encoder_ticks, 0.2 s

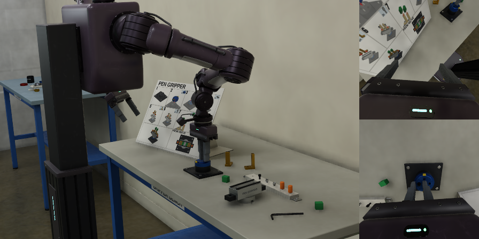R joints 68 21 -100 96 -74 -22 161, 375 -37 62, 0 0 -100, -6 100 0, 17. L joints -24 126 -59 123 29 19 -117, 277 393 156, 37 -45 -82, -77 -64 0, 110. Torso joints 830. Base. Camera -551 -1636 621, 45 86 -22, 88 -47 -5
2823,2284,911,3143,1202,1796,3875,17,1780,3487,1373,3442,2378,2259,714,110,830,0,0,2048

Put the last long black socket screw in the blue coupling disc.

2829,2289,917,3153,1192,1800,3882,23,1780,3487,1373,3443,2378,2259,714,110,830,0,0,2048
